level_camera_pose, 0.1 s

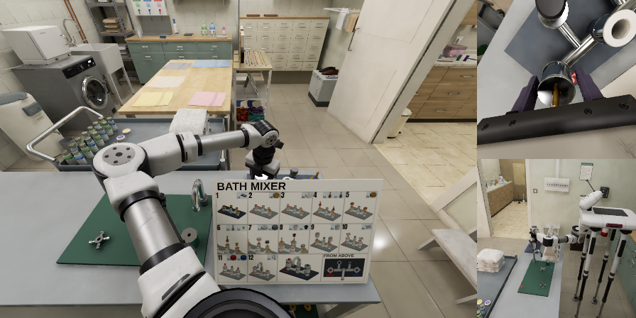R 85 526 470, 4 100 7, 83 0 -56, 60. Base. Camera 1462, 0 66 75, 100 0 0
R521632367504600507583500444060 B500500500

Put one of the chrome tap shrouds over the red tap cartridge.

R521631367504600506583500444060
